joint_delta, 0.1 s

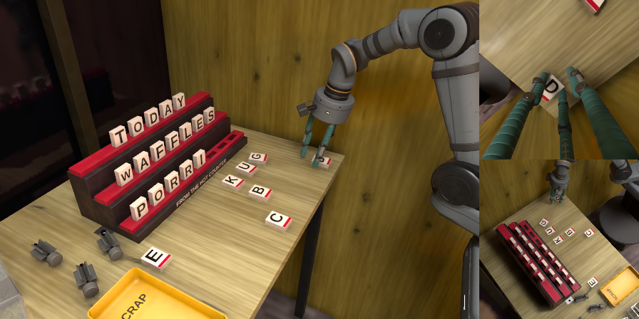R joints 25 0 18 107 -8 55 43, 556 -204 21, 17 1 -98, 98 6 17, 43. Torso joints 576. Base. Camera 323 637 571, 41 -72 -55, -87 -50 0

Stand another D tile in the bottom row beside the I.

R498501483520508477504498 B500500500
